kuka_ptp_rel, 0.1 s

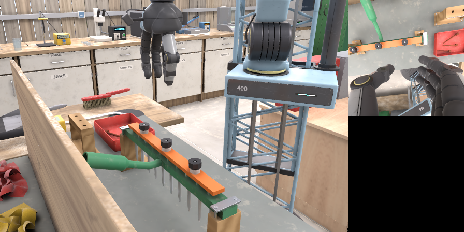R joints -15 6 -44 124 5 51 104, 481 -208 306, 0 -1 -100, -72 -70 0, 60, tips 0 -43 176, 30 40 178, 0 41 178, -30 40 178. Torso joints 523. Camera 1210 144 495, -85 -38 -36, -40 92 -1

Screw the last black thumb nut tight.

END
